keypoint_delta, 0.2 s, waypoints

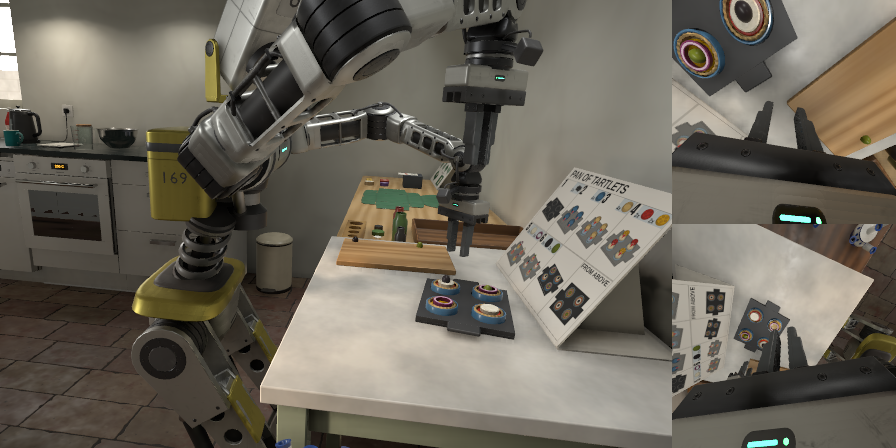R 207 49 623, 0 100 0, -90 0 -44, 12. L 299 290 945, 0 100 0, -49 0 87, 31. Base. Camera 362, 1 25 97, 100 -5 0

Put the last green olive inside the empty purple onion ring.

R500500500 L488500550498500501498501501 B500500500
